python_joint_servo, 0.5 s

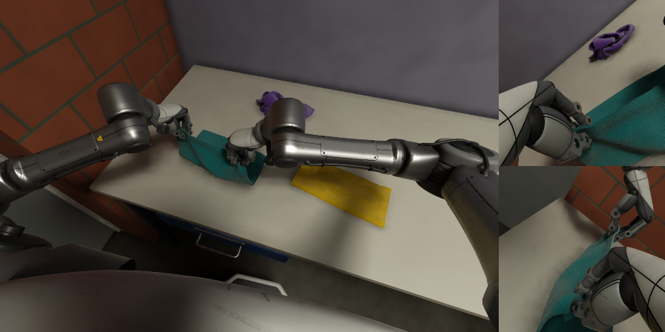R joints 62 29 -74 119 51 -59 21, 485 115 917, 3 -1 -100, 18 98 0, 0, tips 18 48 131, 24 65 136, 6 62 135, -12 56 132. L joints 14 65 -26 135 38 -71 47, 531 318 944, 3 -1 -100, -98 21 -3, 0, tips 19 -50 132, 29 -59 136, 6 -59 135, -11 -53 131. Torso joints 750. Base. Head 12 55. Camera 126 17 1437, 56 12 -82, 21 -98 0
right.servo_j([1.075, 0.505, -1.290, 2.070, 0.898, -1.038, 0.373])
right.gripper.move(0.000)
right.move_thumb(0.018, 0.048, 0.131)
right.move_index(0.024, 0.065, 0.136)
right.move_middle(0.006, 0.062, 0.135)
right.move_ring(-0.012, 0.056, 0.132)
left.servo_j([0.244, 1.142, -0.462, 2.365, 0.659, -1.235, 0.816])
left.gripper.move(0.000)
left.move_thumb(0.019, -0.050, 0.132)
left.move_index(0.029, -0.059, 0.136)
left.move_middle(0.006, -0.059, 0.135)
left.move_ring(-0.011, -0.053, 0.131)
torso.move(0.750)
base.move(0.000, 0.000, 0.000)
head.move(0.208, 0.961)

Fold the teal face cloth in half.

right.servo_j([1.079, 0.499, -1.288, 1.951, 0.982, -0.964, 0.264])
right.move_thumb(0.020, 0.072, 0.119)
right.move_index(0.022, 0.043, 0.127)
right.move_middle(0.006, 0.052, 0.130)
left.servo_j([0.327, 1.067, -0.532, 2.223, 0.650, -1.216, 0.760])
left.move_thumb(0.022, -0.076, 0.118)
left.move_index(0.022, -0.041, 0.127)
left.move_middle(0.006, -0.049, 0.130)
head.move(0.206, 0.961)
